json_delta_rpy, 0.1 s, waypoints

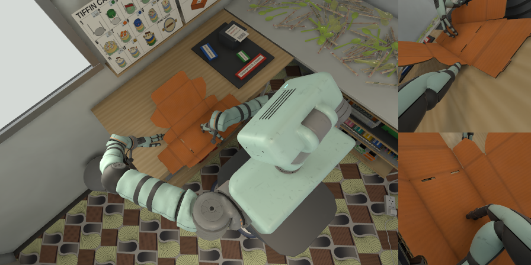R 344 -7 788, -30 -7 -95, 92 22 -31, 81, tips 13 -31 90, 18 94 102, 3 103 98. L 522 264 769, 0 5 -100, 13 99 5, 25, tips 46 -87 62, 22 -120 82, 3 -129 86. Base. Camera 67 208 1764, 32 -17 -93, -66 -75 -9

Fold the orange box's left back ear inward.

{"right": {"position": {"x": -1.0, "y": -1.8, "z": -8.9}, "rotation": {"roll": -0.7, "pitch": 2.7, "yaw": 0.0}, "thumb": {"thumb_x": 0.3, "thumb_y": 5.2, "thumb_z": 3.6}, "index": {"index_x": 0.0, "index_y": -3.1, "index_z": -0.1}, "middle": {"middle_x": -0.1, "middle_y": -2.1, "middle_z": -0.2}}, "left": {"position": {"x": -12.2, "y": -3.7, "z": 11.5}, "rotation": {"roll": -3.7, "pitch": 0.3, "yaw": 2.4}, "grip": 0.31, "thumb": {"thumb_x": 0.1, "thumb_y": 0.0, "thumb_z": 0.0}, "index": {"index_x": 0.6, "index_y": 0.8, "index_z": 0.2}, "middle": {"middle_x": -0.7, "middle_y": -0.1, "middle_z": 0.1}}, "base": {"forward": 0.1, "left": 0.1, "turn_left": 0.0}}
